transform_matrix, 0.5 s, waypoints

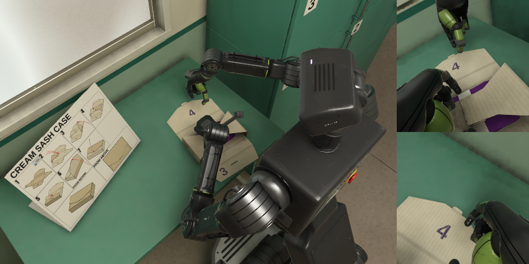R 568 -105 863, -35 20 -91, 93 -3 -37, 40, tips 15 9 116, 15 84 116, 6 44 74, -10 40 66, -21 39 60. L 416 -44 856, -4 -27 -96, -99 16 0, 40, tips 15 -9 116, 15 -85 117, 6 -44 74, -10 -40 66, -21 -39 60. Base. Camera -113 535 2028, 41 -38 -83, -69 -72 0
right matrix: 0.106 0.929 -0.354 0.568 0.979 -0.034 0.202 -0.105 0.176 -0.367 -0.913 0.863; gripper: 0.040; thumb: 0.015 0.009 0.116; index: 0.015 0.084 0.116; middle: 0.006 0.044 0.074; ring: -0.010 0.040 0.066; little: -0.021 0.039 0.060
left matrix: -0.157 -0.987 -0.043 0.416 -0.948 0.163 -0.272 -0.044 0.275 -0.002 -0.961 0.856; gripper: 0.040; thumb: 0.015 -0.009 0.116; index: 0.015 -0.085 0.117; middle: 0.006 -0.044 0.074; ring: -0.010 -0.040 0.066; little: -0.021 -0.039 0.060
base: 0.000 0.000 0.000

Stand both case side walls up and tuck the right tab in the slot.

right matrix: 0.105 0.929 -0.354 0.568 0.979 -0.034 0.202 -0.105 0.176 -0.368 -0.913 0.863; middle: 0.006 0.044 0.075; ring: -0.010 0.040 0.067
left matrix: -0.158 -0.986 -0.043 0.418 -0.948 0.164 -0.272 -0.044 0.275 -0.002 -0.961 0.831; index: 0.015 -0.084 0.117; middle: 0.006 -0.044 0.075
